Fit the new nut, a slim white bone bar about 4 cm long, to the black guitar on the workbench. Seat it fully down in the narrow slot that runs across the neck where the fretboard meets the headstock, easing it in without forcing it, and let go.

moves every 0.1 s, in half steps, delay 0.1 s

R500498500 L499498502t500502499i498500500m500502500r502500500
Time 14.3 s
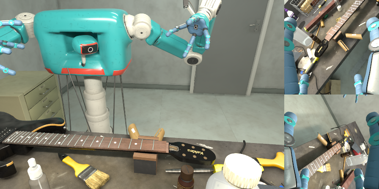C525 R406524387590532528533491406126t500427623i572500623m500572623r428500623e330542429 L538526419446549431416477549126t500573623i573500623m500427623r427500623e565556500

Lt500514492i496500501m500504501r504500501
R500496503 L502498501t500523485i483500505m500517505r517500505
Lt500521484i483500504m500517504r517500504
Li483500503m500517503r517500503
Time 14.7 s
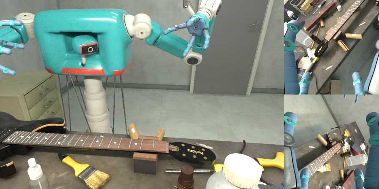C525 R406524387590532528533491406126t500427623i572500623m500572623r428500623e330542429 L538526419446549431416477549126t500593610i560500627m500440627r440500627e565556500

Li484500502m500517502r516500502
Li486500501m500517501r514500501
Li488500500m500517500r512500500
Li492500499m500517499r508500499
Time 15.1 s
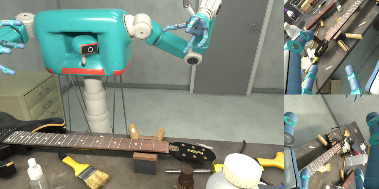C525 R406524387590532528533491406126t500427623i572500623m500572623r428500623e330542429 L538526419446549431416476549124t500597606i543500628m500460628r457500628e565556500

Li494500498m500517497r506500498
Li495500498m500516496r505500498
Li495500498m500516495r505500498
Li495500498m500515494r505500498
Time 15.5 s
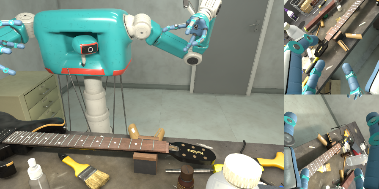C525 R406524387590532528533491406126t500427623i572500623m500572623r428500623e330542429 L538526419446549431416476549105t500597606i536500626m500479624r464500626e565556500

Li495500498m500515494r505500498
Li496500498m500514493r504500498
Lm500514492
L500496503m500513491
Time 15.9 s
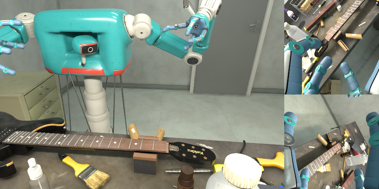C525 R406524387590532528533491406126t500427623i572500623m500572623r428500623e330542429 L538526419446549431416476549087t500597606i531500624m500496617r469500624e565556500

L500494503m500512490
Lm500511490
Lm500511489
Lm500510489
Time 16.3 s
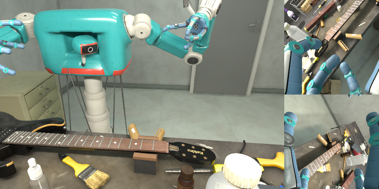C525 R406524387590532528533491406126t500427623i572500623m500572623r428500623e330542429 L538526419446549431416476549073t500597606i530500623m500510605r470500623e566556500

L496500499m500508489
L481506489503498503500m500505491
L464516475508494506500m500503493
L440528457515490510500m500501494
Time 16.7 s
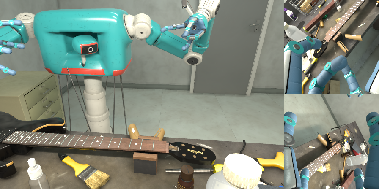C525 R406524387590532528533491406126t500427623i572500623m500572623r428500623e330542429 L534528416447550432416473546066t500597606i530500623m500518593r470500623e566556499

L420536445520486514500m500500495
L413540445523482517500m500500495
L413540447526480519500m500500495
L414542450527478521500m500500495
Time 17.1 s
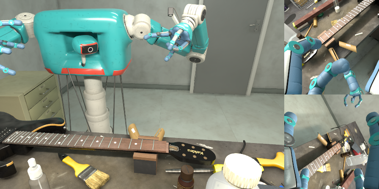C525 R406524387590532528532491406126t500427623i572500623m500572623r428500623e330542429 L516537404449556434415457529065t500597606i530500623m500518587r470500623e570550491

L417544453530476520500m500500495
L417544458530476520500m500499495
L419546463530474520500m500499495
L418550467530472520500e492478404
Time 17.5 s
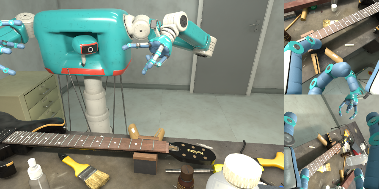C525 R406524387590532528532491406126t500427623i572500623m500572623r428500623e330542429 L498548395453563438419441502066t500597606i530500623m500518580r470500623e572540474

L422554471530472520500e474514401
L426562476528470519500
L428568483528470519500
L431576491527472518500
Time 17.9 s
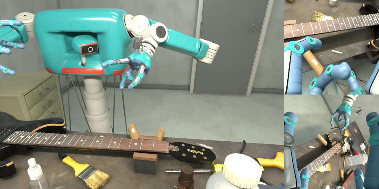C525 R406524387590532528532491406126t500427623i572500623m500572623r428500623e330542429 L482562389457569443431434472066t500597606i530500623m500517579r470500623e564548454

L440584496525472516500
L455594501524472515500
L465598504521474513500
L479590506517478511500
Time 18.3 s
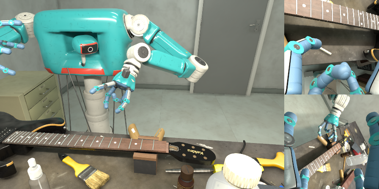C525 R406524387590532528532491406126t500427623i572500623m500572623r428500623e330542429 L471582389460575447446434447066t500597606i530500623m500517579r470500623e552565451

L489578504512484508500
L497554503507490504500
L499530502503496503500
L500514503502498501500
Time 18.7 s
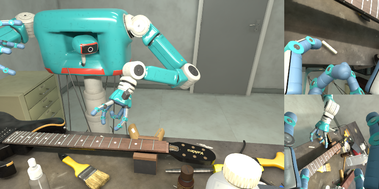C525 R406524387590532528533491406126t500427623i572500623m500572623r428500623e330542429 L470595389462577449454436439066t500597606i530500623m500517579r470500623e548572456

hold
hold
hold
hold
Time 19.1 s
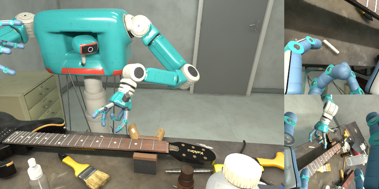C525 R406524387590532528533491406126t500427623i572500623m500572623r428500623e330542429 L470596390462577449454436439066t500597606i530500623m500517579r470500623e548573457

L500496500
L500494500
hold
hold
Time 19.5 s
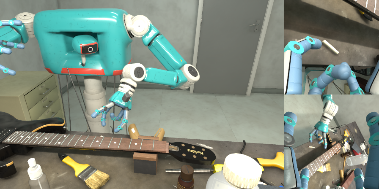C525 R406524387590532528533491406126t500427623i572500623m500572623r428500623e330542429 L470596389462577449454436439066t500597606i530500623m500517579r470500623e548572456

L500498500
L495502496
L491508492
L486514488
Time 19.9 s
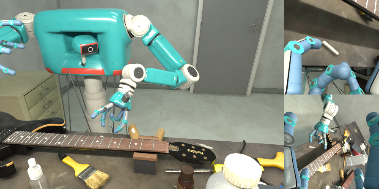C525 R406524387590532528533491406126t500427623i572500623m500572623r428500623e330542429 L469597388462577449454436439066t500597606i530500623m500517579r470500623e547573456

L485518487
L486520488
L490520494
L494516498
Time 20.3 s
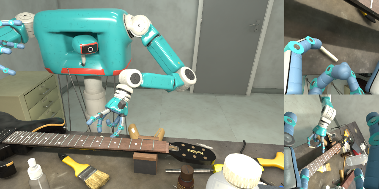C525 R406524387590532528533491406126t500427623i572500623m500572623r428500623e330542429 L466602386462577449454436439066t500597606i530500623m500517579r470500623e544575454

L497512500
L497508500
L499504502
hold
